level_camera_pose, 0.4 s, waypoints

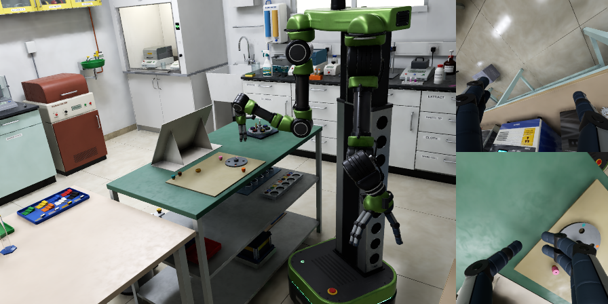R 12 742 2059, 0 100 1, 11 1 -99, 30, tips 0 -24 145, 12 23 147, -12 23 147. L 385 722 983, -12 93 -35, 97 19 16, 126, tips 0 75 145, 12 -74 147, -12 -74 147. Base. Camera 848, -4 37 93, 100 9 0
R503686765500600501511501401030t500500500i500500500m500500500 L596680496488593465597519516126t500500500i500500500m500500500 B500500500

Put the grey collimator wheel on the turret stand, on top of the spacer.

R491695734500600500530500405030
